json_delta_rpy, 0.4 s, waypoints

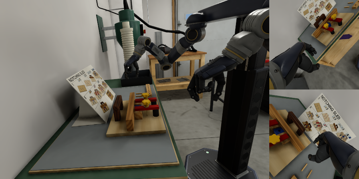R 504 -298 195, 0 0 -100, 100 0 0, 31, tips 15 15 124, 15 78 126, 6 43 74, -10 40 66, -21 39 60. L 423 220 216, 0 0 -100, -77 64 0, 38, tips 15 -20 124, 24 -73 125, 7 -73 125, -10 -40 66, -21 -39 60. Base. Camera 775 545 417, -30 -90 -33, -93 35 -11

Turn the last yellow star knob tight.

{"done": true}
